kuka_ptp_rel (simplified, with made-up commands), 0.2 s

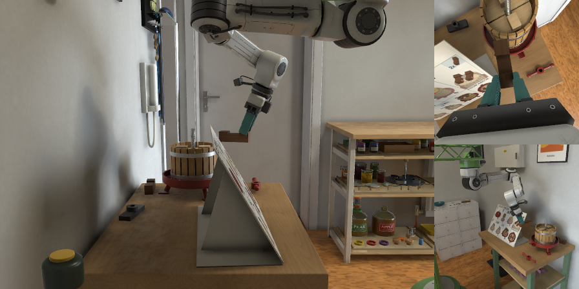R joints -10 96 107 133 -60 -80 68, 600 -237 241, 38 -11 -92, -28 -96 0, 29. Torso joints 481. Base. Camera 671 1057 410, 2 -99 -17, -100 -1 -1

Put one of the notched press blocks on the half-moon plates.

PTP_REL {A1 -1.33, A2 2.83, A3 -4.76, A4 -5.13, A5 -6.80, A6 -1.08, A7 1.63}
GRIP(0.0)
